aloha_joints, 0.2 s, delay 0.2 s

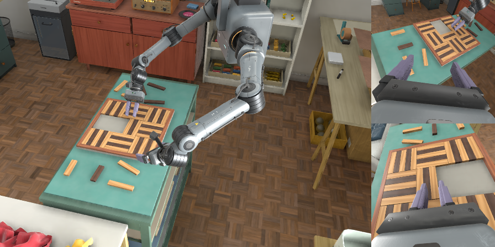R joints 51 11 -68 69 -38 -11 -134, 574 140 76, 27 73 -63, 94 -35 1, 29. L joints 95 80 -114 66 -45 59 -146, 500 549 215, 41 -71 -57, -87 -50 0, 94. Torso joints 466. Base. Camera 533 1510 1234, -13 -73 -67, -99 15 4
[1.651, 1.394, -1.989, 1.147, -0.783, 1.038, -2.543, 1.00, 0.883, 0.194, -1.182, 1.204, -0.662, -0.194, -2.335, 0.31, 0.466, 0.000, 0.000, 0.000]

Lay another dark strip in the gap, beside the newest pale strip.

[1.648, 1.394, -1.988, 1.147, -0.779, 1.038, -2.542, 1.00, 0.883, 0.400, -1.137, 1.369, -0.783, -0.053, -2.365, 0.43, 0.467, 0.000, 0.000, 0.000]
